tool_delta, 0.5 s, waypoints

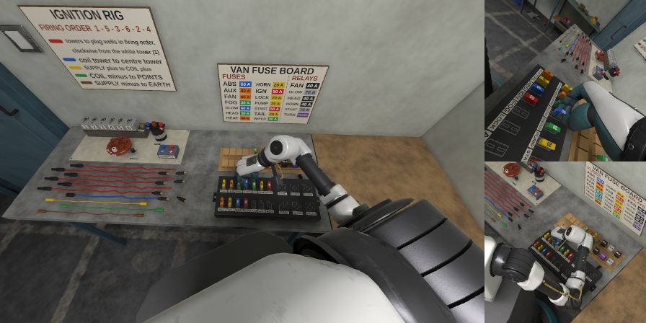R 15 644 354, -1 100 0, -100 -1 5, 4, tips 15 38 124, 24 56 125, 7 56 125, -10 42 56, -22 42 51. Base. Head -25 55. Camera 720, 0 82 57, 100 0 0

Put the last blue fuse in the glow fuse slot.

R498501500500500500496t502519493i498490496m498490495r500500500l501499501 B500500500 E499499
